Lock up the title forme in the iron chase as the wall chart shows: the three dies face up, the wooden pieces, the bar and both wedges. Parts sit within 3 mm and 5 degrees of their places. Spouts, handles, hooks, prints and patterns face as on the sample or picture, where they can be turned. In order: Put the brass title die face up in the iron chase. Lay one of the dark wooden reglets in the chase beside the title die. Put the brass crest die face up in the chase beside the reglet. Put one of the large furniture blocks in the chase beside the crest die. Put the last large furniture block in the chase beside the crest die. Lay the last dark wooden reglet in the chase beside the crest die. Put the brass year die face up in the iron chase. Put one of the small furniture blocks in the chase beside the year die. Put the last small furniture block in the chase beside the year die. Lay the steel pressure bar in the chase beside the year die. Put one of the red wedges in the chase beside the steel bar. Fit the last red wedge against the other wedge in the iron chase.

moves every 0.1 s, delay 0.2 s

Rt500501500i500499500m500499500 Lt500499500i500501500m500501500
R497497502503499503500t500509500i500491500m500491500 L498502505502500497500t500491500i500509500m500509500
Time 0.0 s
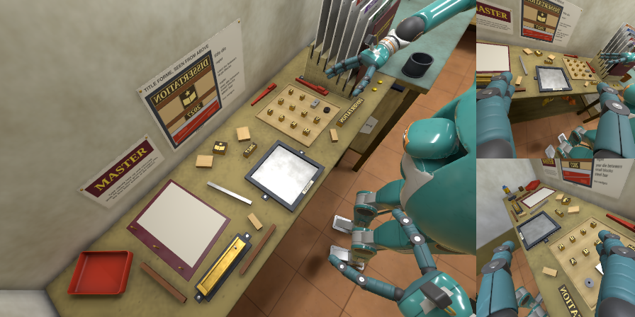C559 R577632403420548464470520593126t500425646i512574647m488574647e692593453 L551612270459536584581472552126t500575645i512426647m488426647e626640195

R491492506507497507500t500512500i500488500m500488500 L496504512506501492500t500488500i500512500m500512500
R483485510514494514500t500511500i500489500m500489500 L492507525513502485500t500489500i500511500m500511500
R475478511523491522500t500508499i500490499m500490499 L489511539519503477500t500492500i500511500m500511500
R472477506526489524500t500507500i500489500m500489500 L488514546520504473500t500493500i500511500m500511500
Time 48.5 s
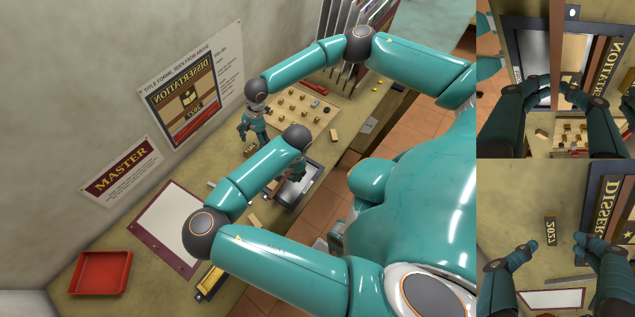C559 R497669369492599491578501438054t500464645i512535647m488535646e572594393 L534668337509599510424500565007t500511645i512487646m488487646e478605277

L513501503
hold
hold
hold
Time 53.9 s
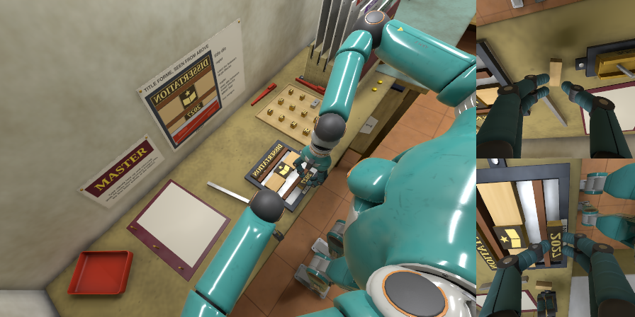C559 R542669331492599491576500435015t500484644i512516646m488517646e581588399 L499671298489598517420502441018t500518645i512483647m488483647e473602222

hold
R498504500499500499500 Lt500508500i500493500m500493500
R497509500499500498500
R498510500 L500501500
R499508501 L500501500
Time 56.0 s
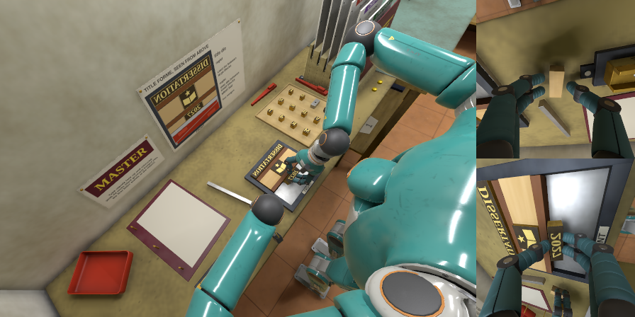C559 R533676338469594511572531438015t500484644i512516646m488517646e577593396 L499680299489598517418501442033t500526645i512476647m488476647e474609223

L500500500
Rt500527486i500475488m500476489
R501500500t500521490i500481492m500481492 Lt500497501i500504500m500504500
Rt500507497i500493498m500493498 Lt500489501i500511500m500511500
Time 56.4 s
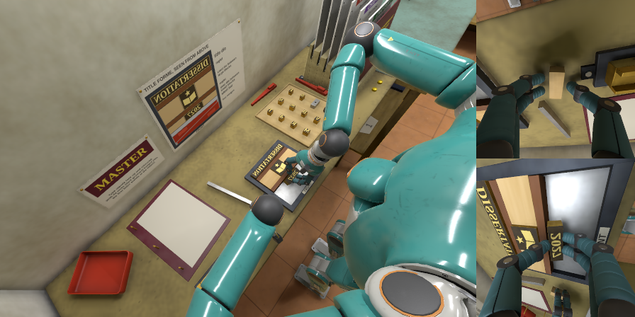C559 R533676338469595511572531438015t500484644i512516646m488517646e577593396 L499680299489598517418501442033t500526645i512476647m488476647e474609223

R500500500t500499500i500501500m500501500 Lt500489500
Rt500498500i500502500m500502500 Lt500492497i500507498m500507498
Rt500498500i500503500m500504500 Lt500482491i500514494m500514494
Lt500476488i500519492m500519492
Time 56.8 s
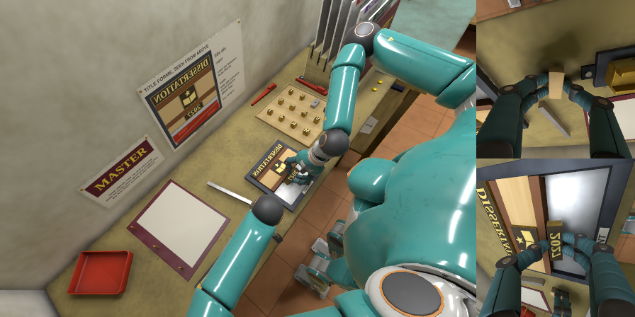C559 R533676338469595511572531438020t500481644i512518646m488518646e577593396 L499680299489598517418501442018t500518645i512483647m488483647e474609223

Ri500502500 Lt500475487i500520491m500520491
Rt500500499 Lt500472485i500523490m500523490
L500499500
R500497500 L500495500
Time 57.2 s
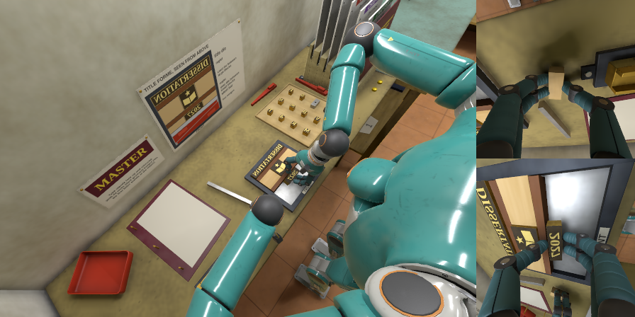C559 R533676338469595511572531438024t500480644i512520646m488521646e577593396 L499680299489598517418501442015t500517644i512484646m488484646e474609223

R499495501 L500490500
R497496502 L500484500
R496498503t500499501i500501500 L499480501e498485501
R497499503t500498501i500502500m500501500 L499480505500504501500e497485504
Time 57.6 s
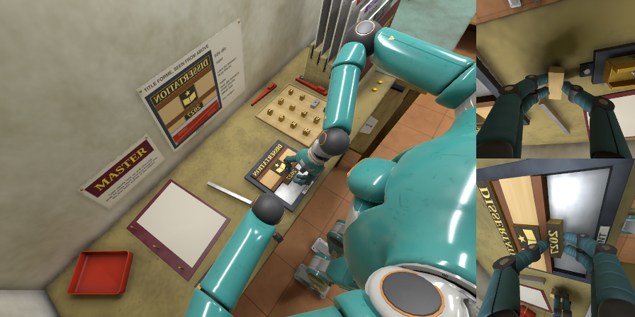C559 R533675338469595511572531438023t500480643i512521646m488521646e577592397 L499676299489598518418501442015t500517644i512484646m488484646e473606223

Rt500497501 L500481511500509502500
R501498499t500498501 L502486519501516504500
R502495498t500498501 L503492526501522505500
R502495498m500501501 L506496528501526506500
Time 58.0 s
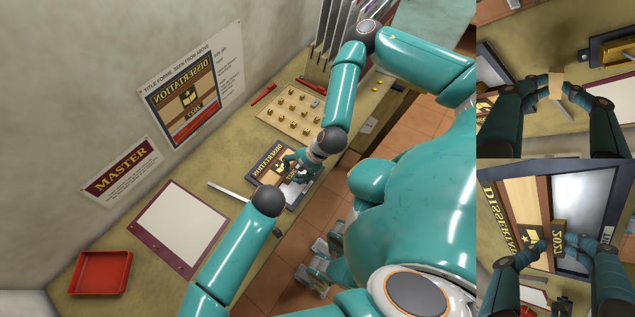C559 R532674339469595511572531438027t500478645i512522646m488522646e577592397 L499668304488597520411498454015t500517644i512484646m488484646e472602226

R501494499 L508497527501527506500
R500492500 L512499524500528506500e497500524
R500491501 L515500521500528506500
R500491508501499501500 L518501518500527506500
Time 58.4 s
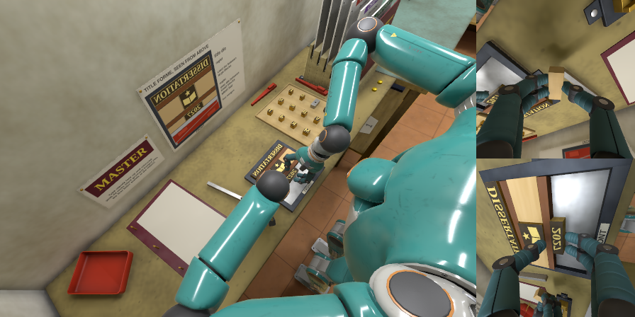C559 R533671339469595511572531438029t500477645i512522646m488523647e577590397 L503667315489596526401490492015t500517644i512484646m488484646e471603237

R500491518503497502500 L521502516499528505500
R501493534505493502500 L524502513499528504500
R503495546507490502500 L525503511499527504500e501500521
R509497552507489501500 L525504508499525504500
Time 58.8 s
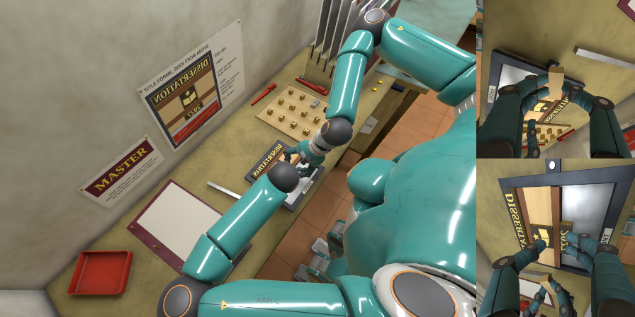C559 R533668347467593513575535443029t500477645i512522646m488523647e584585401 L512667322493595529407483533015t500517644i512484646m488484646e471605246

R515499553507488499500 L524504505499522502500
R523500550506486496500e550483517 L519503502499515501500
R530500545505485494500e550481512 L511501500499509501500
R538501537502485490500 L505501500500504500500
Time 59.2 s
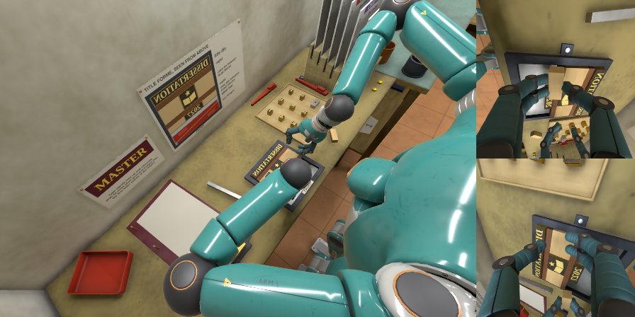C559 R540667369466593516584538462029t500477645i512522646m488523647e604579409 L522669324498595530423480560015t500517644i512484646m488484646e471605254

R545503529500485487500
R549504520498486485500
R551504513496486484500
R547504507495488485500 Lt500473486i500524489m500523489
